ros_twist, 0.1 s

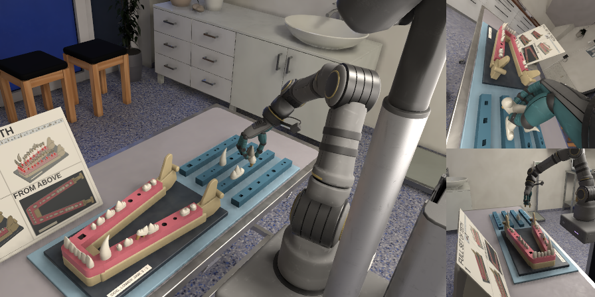R 373 -207 962, 0 -1 -100, 68 74 -1, 17, tips 12 23 104, 20 53 105, 5 54 105. Base. Camera -155 629 1608, 51 -67 -54, -77 -63 7

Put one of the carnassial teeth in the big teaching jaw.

twist: {linear: {x: 0.017, y: 0.185, z: 0.052}, angular: {x: 0.00, y: 0.01, z: 1.36}}
gripper: {position: 0.003}
thumb: {thumb_x: 0.000, thumb_y: 0.000, thumb_z: 0.000}
index: {index_x: 0.000, index_y: 0.000, index_z: 0.000}
middle: {middle_x: 0.000, middle_y: 0.000, middle_z: 0.000}
cmd_vel: {linear: {x: 0.000, y: 0.000}, angular: {z: 0.00}}
